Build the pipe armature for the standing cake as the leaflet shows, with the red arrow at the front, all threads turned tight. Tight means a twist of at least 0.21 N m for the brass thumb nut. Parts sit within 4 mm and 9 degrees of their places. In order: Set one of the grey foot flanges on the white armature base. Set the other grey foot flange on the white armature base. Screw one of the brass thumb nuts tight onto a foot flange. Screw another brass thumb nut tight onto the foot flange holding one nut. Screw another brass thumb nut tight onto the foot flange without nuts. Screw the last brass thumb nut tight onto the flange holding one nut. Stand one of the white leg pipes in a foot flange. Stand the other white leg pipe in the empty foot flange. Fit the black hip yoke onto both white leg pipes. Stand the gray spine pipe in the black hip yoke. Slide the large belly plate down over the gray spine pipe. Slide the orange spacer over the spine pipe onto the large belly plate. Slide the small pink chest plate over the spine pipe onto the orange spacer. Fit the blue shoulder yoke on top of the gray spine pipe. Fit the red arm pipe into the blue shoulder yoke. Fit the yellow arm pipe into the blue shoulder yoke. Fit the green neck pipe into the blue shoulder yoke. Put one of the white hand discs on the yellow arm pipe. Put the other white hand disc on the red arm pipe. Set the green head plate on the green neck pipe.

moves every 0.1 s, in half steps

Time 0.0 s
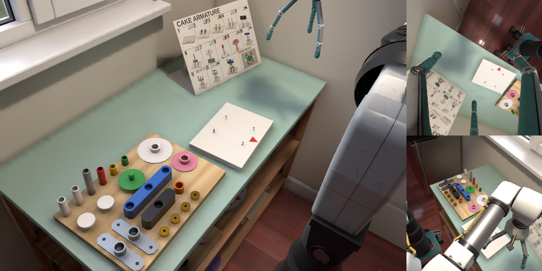C543 R589626505500600500442500419175t500404700i583548700m417548700e667564458

R501496497
hold
hold
R500498496
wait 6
B499504500
B496514500
B492529500
B489543500
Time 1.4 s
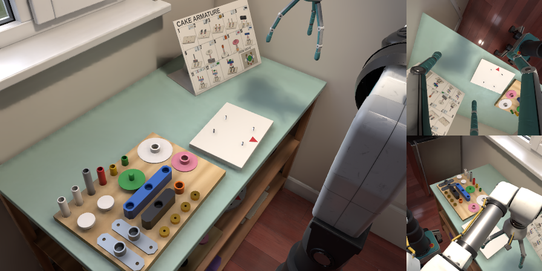C543 R588627502500600499442499419175t500404700i583548700m417548700e665564453

B487554500
B485560500
B484561500
B485557500
B487549499
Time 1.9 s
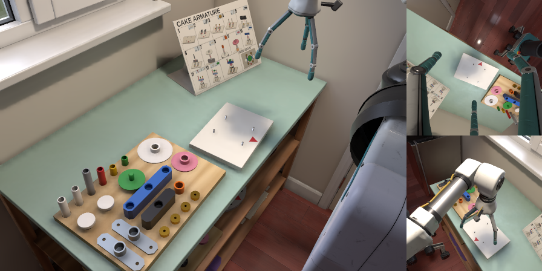C543 R575625469500600501442501419175t500404700i583548700m417548700e654564424

B489539499
B492526500
B497512500
hold
hold
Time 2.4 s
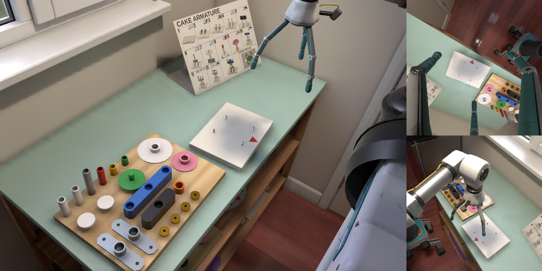C543 R571625458500600500442500419175t500404700i583548700m417548700e650564412

hold
hold
hold
hold
hold
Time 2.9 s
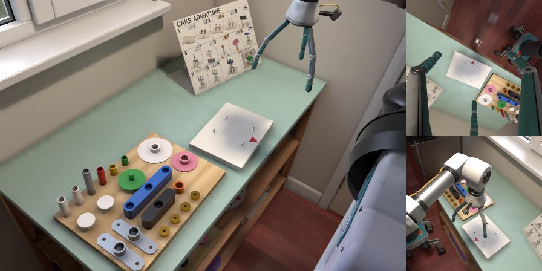C543 R572626460500600500442500419175t500404700i583548700m417548700e650564413

hold
hold
hold
R495494491t500504500i496498500m504498500 B500500500
R489492483500498500500t500510500i491495500m508495500
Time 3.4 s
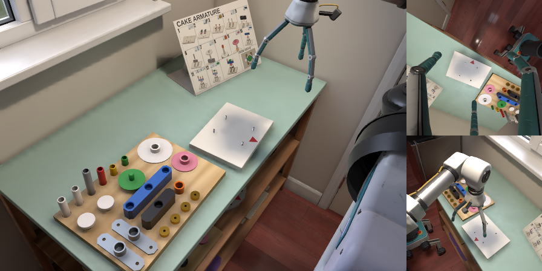C543 R571625459500600500442500419175t500405700i582547700m418547700e650564412

R472494470500494500500t500512500i490494500m510494500
R457500455500492500500t500511500i491495500m510495500
R440510442500490500500t500511500i491495500m510495500
R430518431500486500500t500511500i491495500m509495500
R424524425500484500500t500511500i491495500m509494500
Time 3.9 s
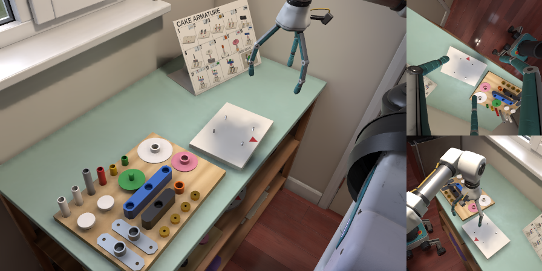C543 R563626451500600500446500416136t500426700i565538700m435538700e647566415

R421528420500484500500t500511500i491494500m509494500
R421530420500484500500t500511500i491494500m509494500
R419530419500482500500t500511500i490495500m510495500
R420532421500482500500t500511500i490495500m510495500
R420532421498480501500t500511500i490495500m510495500
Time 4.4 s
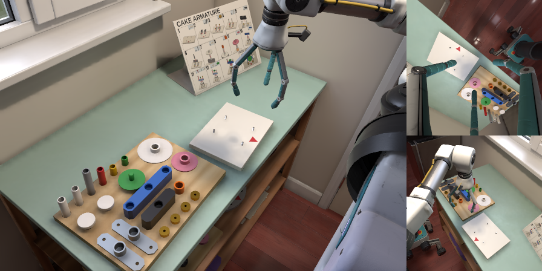C543 R548632437501600500456501410100t500445700i549529700m451528700e637571422

R421534420499480503500t500512500i490494500m510494500
R421534420499480503500t500512500i490494500m510494500
R422534422501480502500t500512500i490494500m510494500
R422536422500480500500t500512500i490494500m510494500e420538533
R422536422500478500500t500511500i489494500m511494500
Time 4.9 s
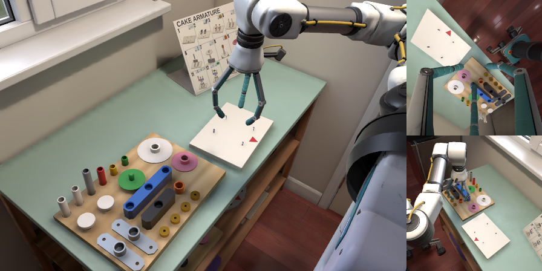C543 R534639424500600500467500406065t500463700i535520700m466520700e623579430

R421536423500478500500t500506500i495497500m505497500
R422536422500478500500i495497500m505497500
R422538422500478500500t500506498i493496498m507496498
R422538422500478500500t500501500i498498500m502499500
R422540422499478503500m499500500
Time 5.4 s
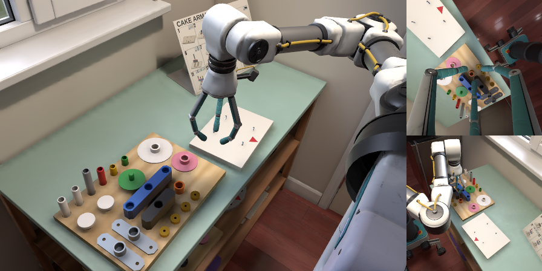C543 R518647408501600500482500402039t500475699i523513699m478513699e604588434

R422540422499478503500t500497501
R423540424501480502500
R423540424500480500500
R422540422500478500500
R422542422500478500500
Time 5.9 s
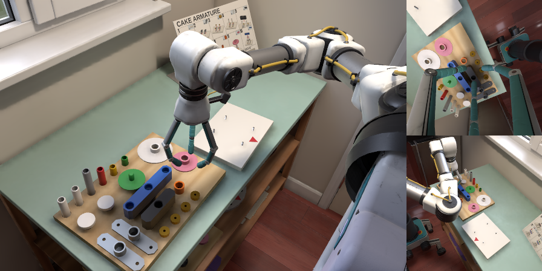C543 R503655394501600500496500400044t500472700i525514700m475514699e583598434

R423542424501478502500
R425544423501480502500e409536477
R426544424501480502500
R424546425500480500500
R424546425498480501500
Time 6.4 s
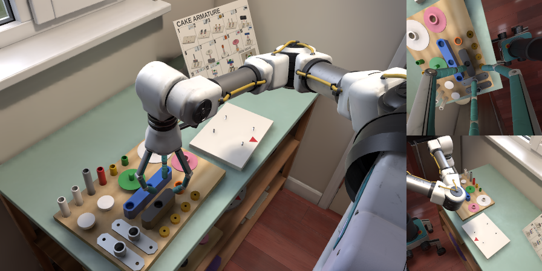C543 R489664380501600500510500401044t500472700i525514700m475514699e563605429

R424548425498482501500
R427550426499482503500
R430550427501484502500
R433550432501484502500
R439548440501486502500
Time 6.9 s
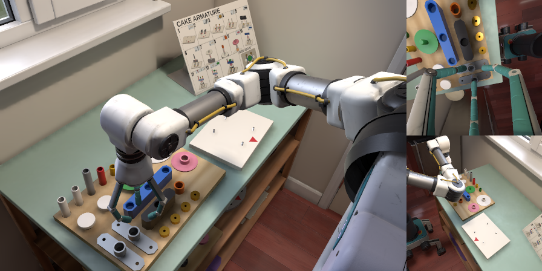C543 R476673367501600500521500402044t500472700i525514700m475514699e547612420

R448544447501488502500
R457540455501490502500
R465534462
R473530472501494502500
R478526478
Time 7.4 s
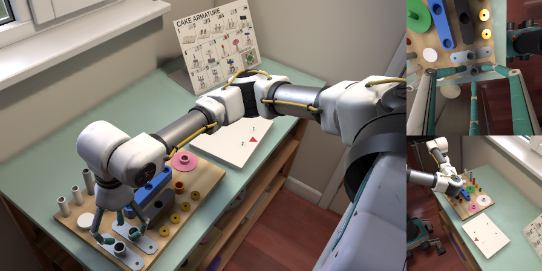C543 R466681358500600500528500404044t500472700i525514700m475514699e538616413

R487522484
R491518489
R496514493
R497508495
R500504496
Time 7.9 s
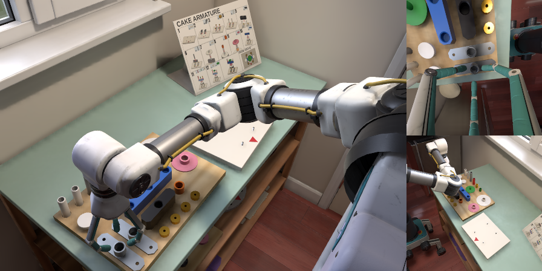C543 R464686356500600500529500404044t500472700i525514700m475514699e537618411

hold
R501500497
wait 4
R500496496
hold
hold
R500512496
R500526496
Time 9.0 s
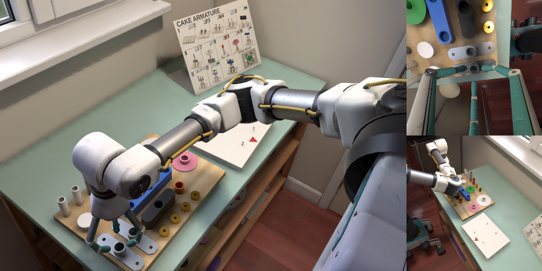C543 R464686356500600500529501404044t500472700i525514700m475514699e537618411

R501542497
R501548497
R501544497
R501532497
R501518497500500500500
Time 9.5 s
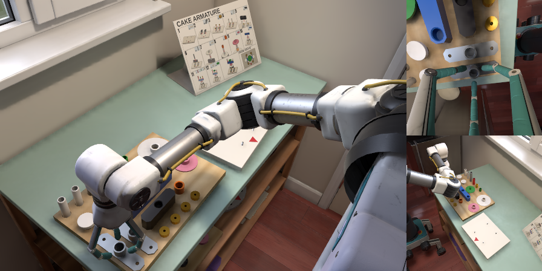C543 R464694355500600500529500404044t500472700i525514700m475514699e538621409

hold
hold
Rt500503500i497499500m502499500
Rt500509500i492496500m507496500
Rt500502499i497499499m502499499
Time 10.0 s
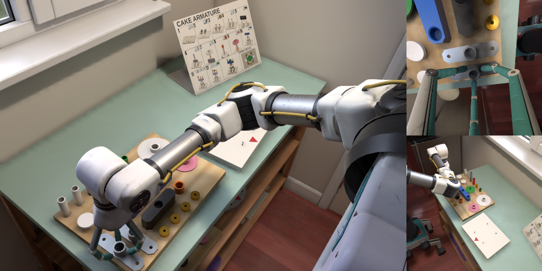C543 R464696355500600500529500404036t500476700i521512700m478512699e538622409

Rt500506498i492495497m508496498
Rt500511497i487492496m513493496
Rt500512497i486492496m514492496
Rt500509498i490494497m509494498
Ri490494497m510494498
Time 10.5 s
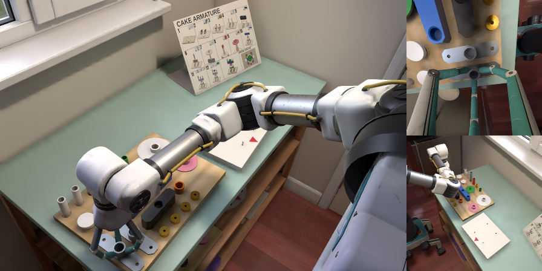C543 R464696355500600500529500404026t500480698i516510698m483510698e538622409

Ri489493497m510494497
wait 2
R499484498t500509498i488492496m511493496
R500468500
R506440506t500510497m512493496
R514420517
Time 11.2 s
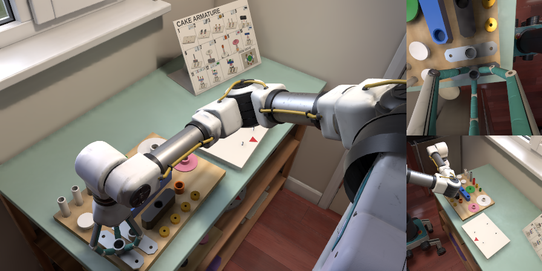C543 R464691356500600500529500404026t500480699i516510699m483510699e538620410

R534414545
R554420573
R570434598500498500500
R580450611
R584464618
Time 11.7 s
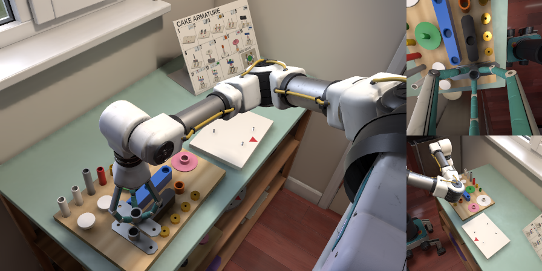C543 R473678370499600500530500404026t500480699i516510699m483510699e549613421

R586474622
R586480622
R588486621501498497500
R588488621
R589492622
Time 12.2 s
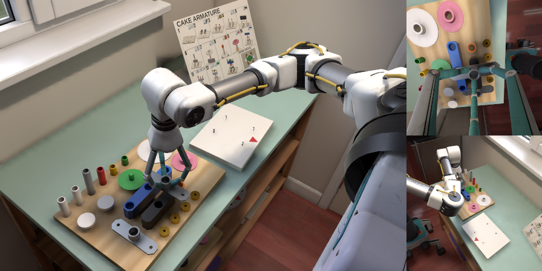C543 R491675396500600500531500405026t500480699i516510699m483510699e573605431

R589496622500498500500
R589498622
R589500622502498499500
R587502623502498499500
R587504623
